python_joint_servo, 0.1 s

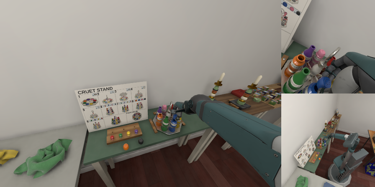R joints -25 -8 117 31 4, 470 207 139, 2 6 -100, 93 36 4, 25, tips 15 28 124, 24 67 125, 6 68 125. Torso joints 399. Base. Camera 18 214 571, 74 38 -55, 46 -89 0
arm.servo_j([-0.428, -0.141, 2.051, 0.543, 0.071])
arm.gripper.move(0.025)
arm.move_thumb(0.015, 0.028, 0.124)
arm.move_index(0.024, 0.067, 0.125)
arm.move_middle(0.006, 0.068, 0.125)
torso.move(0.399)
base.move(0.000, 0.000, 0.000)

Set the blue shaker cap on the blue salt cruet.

arm.servo_j([-0.435, -0.137, 2.078, 0.518, 0.070])
arm.gripper.move(0.010)
arm.move_thumb(0.017, 0.046, 0.119)
arm.move_index(0.023, 0.058, 0.123)
arm.move_middle(0.006, 0.059, 0.122)
